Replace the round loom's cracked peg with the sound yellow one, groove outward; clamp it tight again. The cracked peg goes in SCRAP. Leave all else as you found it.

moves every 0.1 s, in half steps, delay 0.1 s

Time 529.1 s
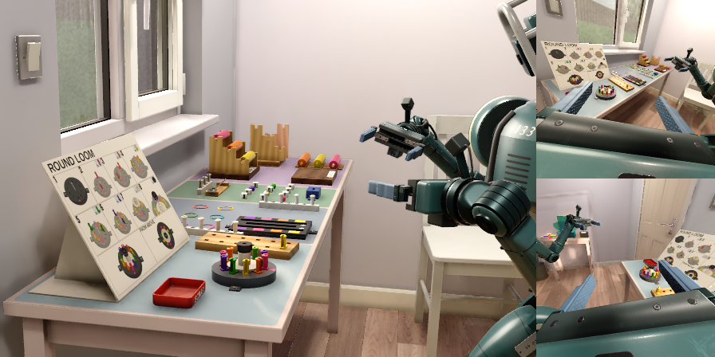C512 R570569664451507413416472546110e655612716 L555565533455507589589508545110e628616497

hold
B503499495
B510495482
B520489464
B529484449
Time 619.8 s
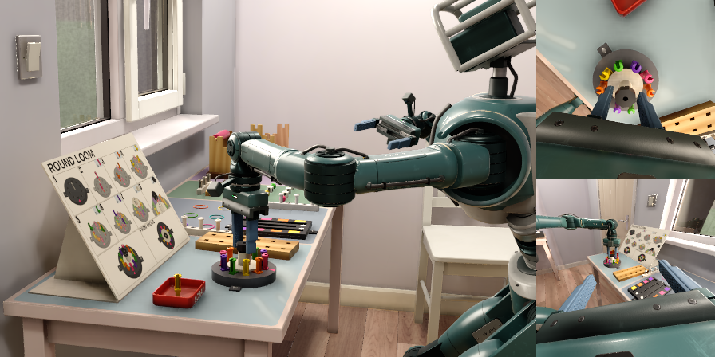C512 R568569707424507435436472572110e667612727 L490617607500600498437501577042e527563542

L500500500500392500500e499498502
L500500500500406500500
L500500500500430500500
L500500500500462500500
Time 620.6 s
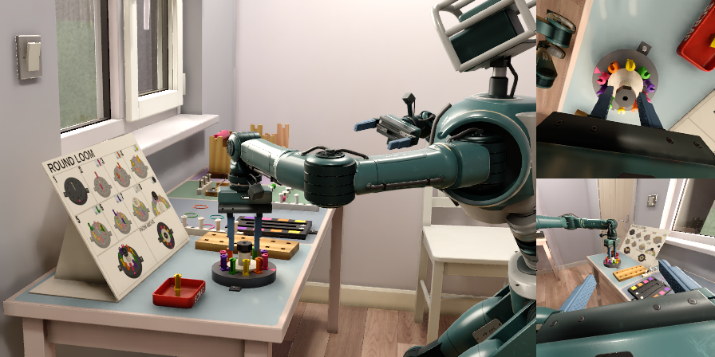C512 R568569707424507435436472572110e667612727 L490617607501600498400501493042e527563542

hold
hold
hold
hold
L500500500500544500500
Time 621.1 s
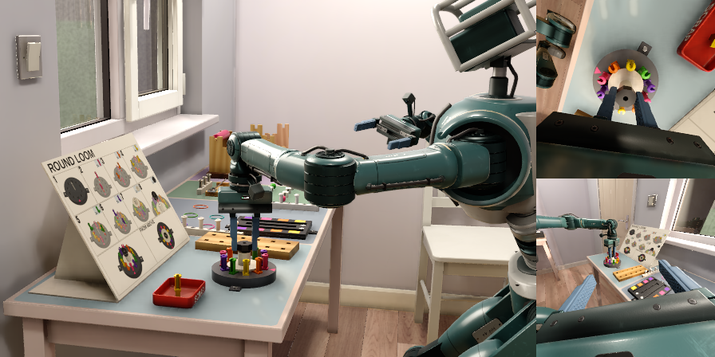C512 R569569707424507435436472572110e667612727 L490617607501600498400501493031e527563542

L500500500500588500500
L500502500500610500500
L500502500500612500500
L500502500500614500500
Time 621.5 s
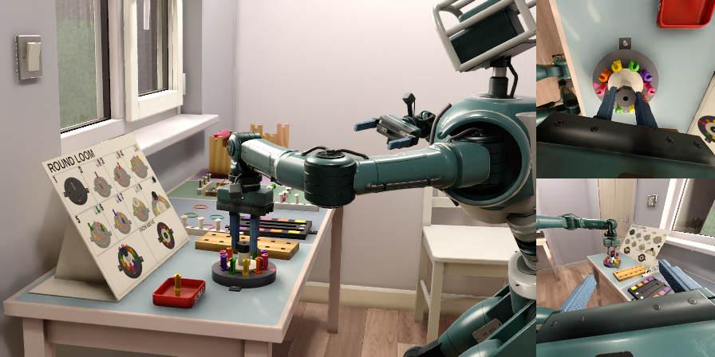C512 R569569707424507435436472572110e667612727 L490617607501600498415501552031e527563542

L500502500500614500500e499494502
Re498504503 L500502500500614500500
L500502500500612500500e499496502
Re497504505 L500502500500614500500
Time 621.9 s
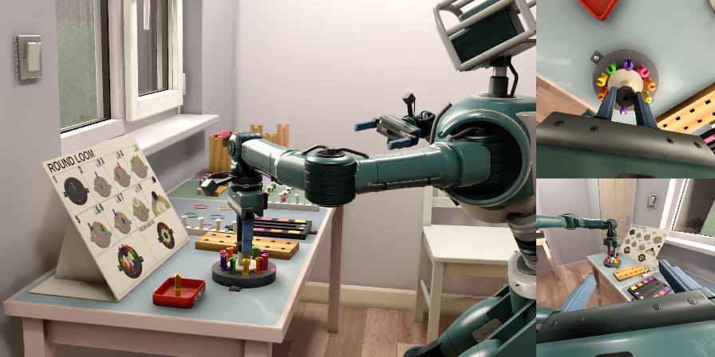C512 R569570707424507435436472572110e667612727 L490617607500600499481501598031e527563542

L500502500498614499500e498494503
L500502500498614499500
L500502500498614499500
L500502500498614499500
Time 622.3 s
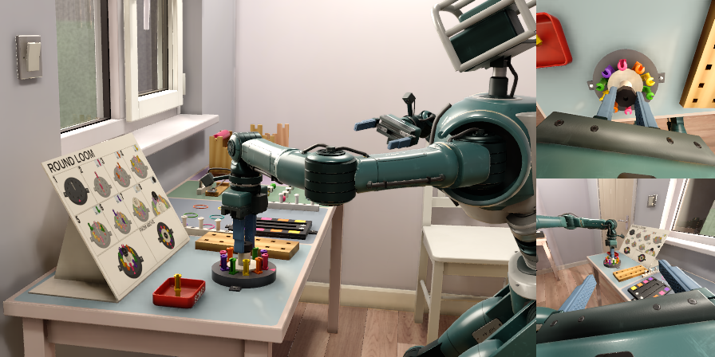C512 R569569707424507435436472572110e667612727 L490617607500600499560501580031e527562542

L500502500498612499500
L500502500498612499500
L500502500498614499500
L500502500498614499500
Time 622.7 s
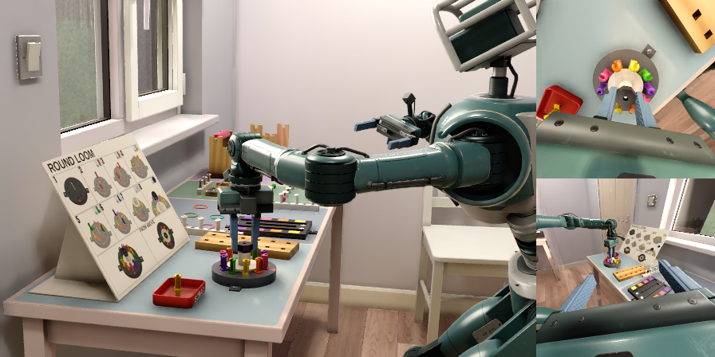C512 R569569707424507435436472572110e667612727 L490617607500600499600500510031e527562542

L500502500498614499500
L500502500498614499500e498494503
L500502500498614499500
L500502500498614499500
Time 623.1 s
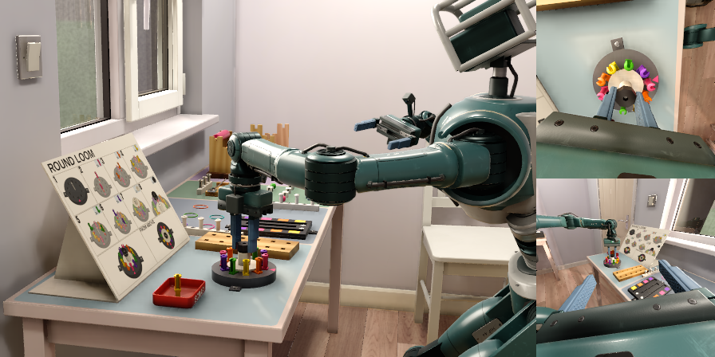C512 R569569707424507435436472572110e667612727 L490617607500600499574499433031e527562542

L500502500497614501500
L500502500497614501500
L500502500497614501500
L500502500497614501500
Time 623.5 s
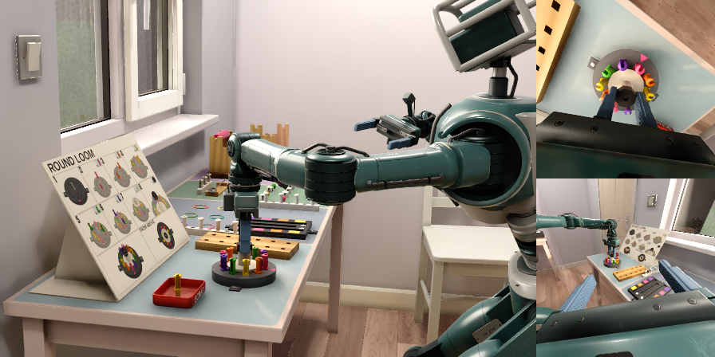C512 R569569707424507435436472572110e667612727 L490617607501600499501499400031e527562542

L500502500497610501500
L500502500497586501500e499494502
L500502500499556502511
L500502500499530502500
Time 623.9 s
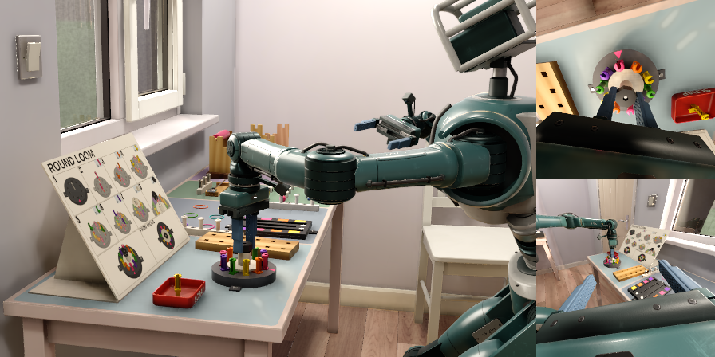C512 R569569707424507435436472572110e667612728 L490617607501600499436500423032e527562542

hold
hold
L500498500498494499500
L500498500500466500500
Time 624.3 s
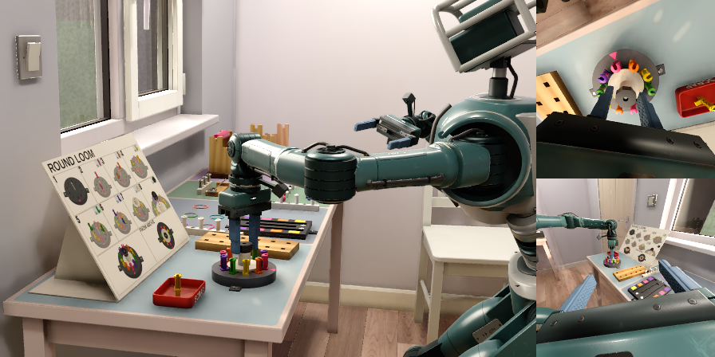C512 R568569707424507435436472572110e667612728 L490617607500600499430499428042e527561542

L498500499500432500500
L498500499500410500500
L500500500500400500500
L500500500499396502500
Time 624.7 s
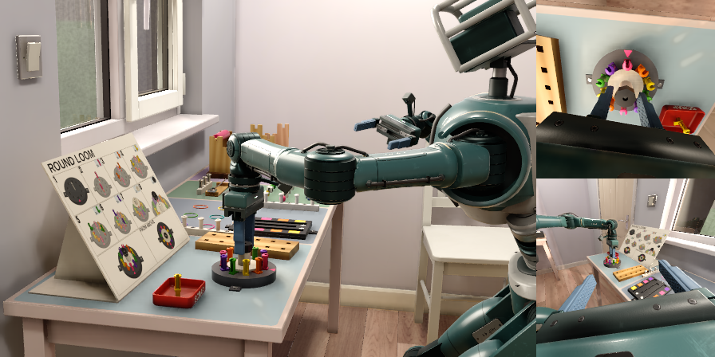C512 R568569707424507435436472572110e667612728 L490617607501600498474499403042e527562542

L500500500499396502500e499498502
L500500500502396501500
L500500500502394501500
L500500500500396500500
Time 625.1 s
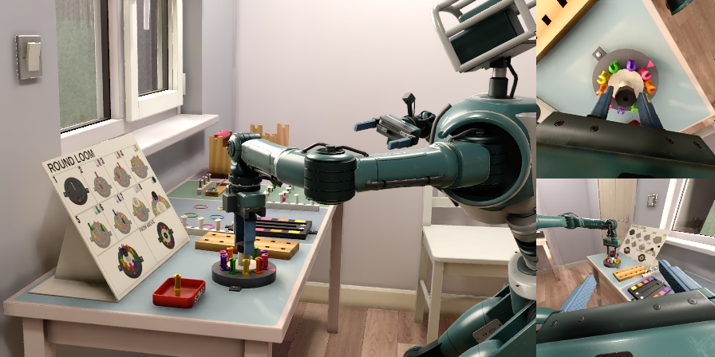C512 R568569707424507435436472572110e667612728 L490617606500600499549499413042e527562542

L500500500500394500500
L500500500500394500500e499498502
L500500500500396500500
L500500500500396500500
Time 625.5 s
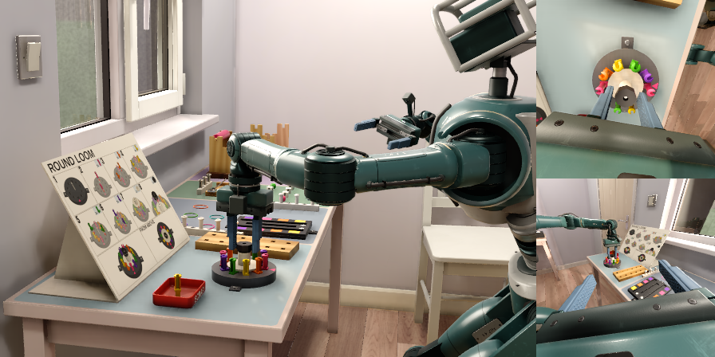C512 R568569707424507435436472572110e667612728 L490617607501600498596499472042e527562542

L500502500500396500500
L500500500499396502500
L500500500499398502500e499498502
L500500500500414500500
